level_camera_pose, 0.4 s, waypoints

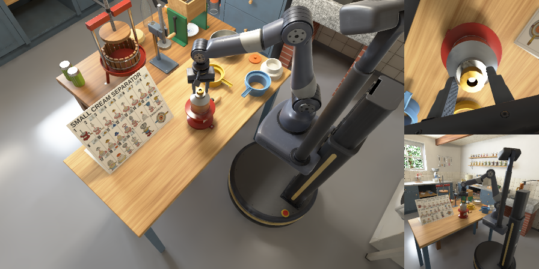R 1 929 783, -1 100 0, -99 -1 -12, 44. Base. Camera 1155, 1 86 51, 100 -1 0
R500732446499600500401499488044 B500500500

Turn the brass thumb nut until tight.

R500732446499600499447499415044
